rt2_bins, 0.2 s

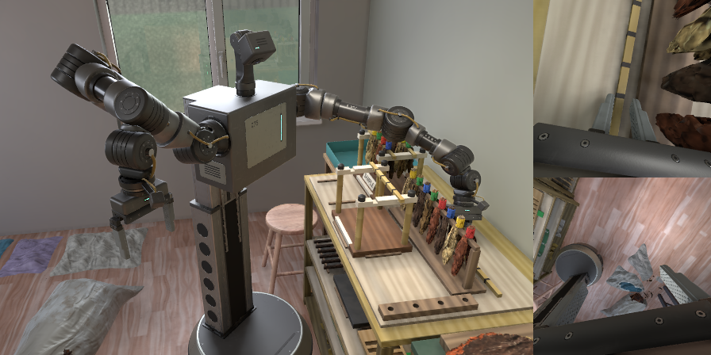R 270 -599 404, 0 0 -100, 0 -100 0, 110. L 720 306 54, 19 -34 -92, -74 -67 9, 25. Camera 940 -1033 931, -55 70 -46, 79 61 -3

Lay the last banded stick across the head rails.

0 128 128 128 128 128 128 0 128 128 116 128 128 128 198
